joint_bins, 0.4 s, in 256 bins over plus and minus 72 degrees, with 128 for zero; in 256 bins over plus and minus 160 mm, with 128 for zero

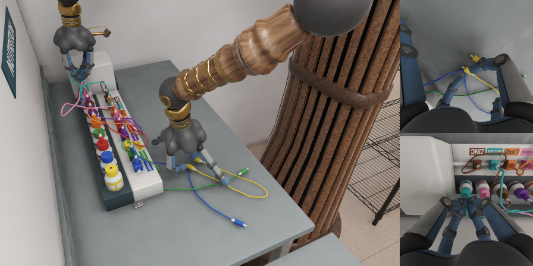R joints 55 68 -111 72 70 -60 -13, 725 -444 1029, 9 -2 -100, 77 64 5, 0, tips 0 -10 179, 10 0 179, 1 10 179, -11 0 179. L joints 18 59 -125 72 -104 51 -93, 538 20 882, -14 -5 -99, -92 -36 15, 25, tips 0 23 163, 144 0 159, 0 -22 163, -140 0 163. Torso joints 708. Base. Camera 861 629 1562, -40 -67 -63, -86 51 1

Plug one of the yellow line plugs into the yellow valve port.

127 126 128 125 128 129 127 0 128 128 128 128 128 128 128 128 128 128 128 128 125 125 129 121 131 127 122 22 128 124 128 127 128 129 128 132 128 128 128 128 128 128 128 128
